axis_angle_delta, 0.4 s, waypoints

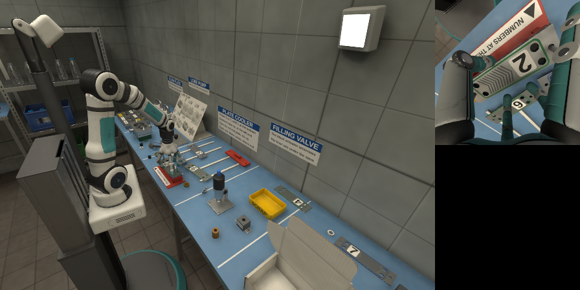R 361 220 71, -3 -1 -100, 99 14 -3, 73, tips 0 -45 146, 111 -36 131, 26 36 146, -27 36 147, -111 -36 131. Base. Camera 153 -788 786, 39 77 -51, 89 -46 0

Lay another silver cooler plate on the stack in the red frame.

position: 0.2 0.3 7.7; gripper: 7.4; thumb: 0.0 0.0 0.0; index: 0.2 0.0 -0.2; middle: 0.0 0.0 0.0; ring: 0.0 0.0 0.0; little: -0.2 -0.1 -0.2
base: 0.0 0.0 0.0
